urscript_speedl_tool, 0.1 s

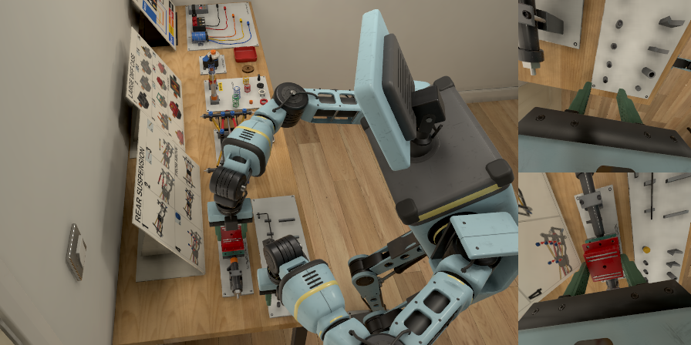R -71 1042 746, 0 100 0, 99 0 14, 55. L 57 1096 584, 0 100 0, 99 0 13, 46. Base. Camera 1147, 0 73 68, 100 0 0

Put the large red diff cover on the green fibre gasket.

speedl(in_tool([0.001, -0.001, 0.016, -0.01, -0.04, 0.00]), a=5) # right
rq_move(151) # right
speedl(in_tool([0.000, 0.000, 0.000, 0.00, 0.00, 0.00]), a=5) # left
rq_move(148) # left
set_base([0.000, 0.000, 0.00])
